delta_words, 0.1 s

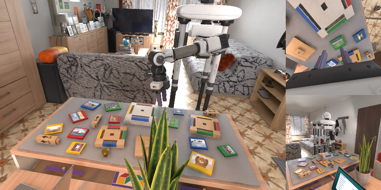R 112 421 753, 19 98 -2, 51 -8 85, 42. Base. Camera 568, 1 46 89, 100 -3 0

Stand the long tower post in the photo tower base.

R right 0 tipaway 0 B502497500
